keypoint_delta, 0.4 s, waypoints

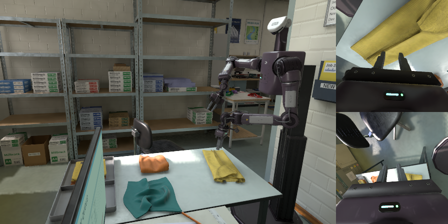R 346 385 1661, -47 88 4, 88 47 -7, 26. L 352 567 1325, -13 99 -1, -55 -8 -83, 38. Base. Camera 662, 0 24 97, 100 -2 0

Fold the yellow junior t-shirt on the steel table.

R500500500 L483521590549507493501498511 B500500500
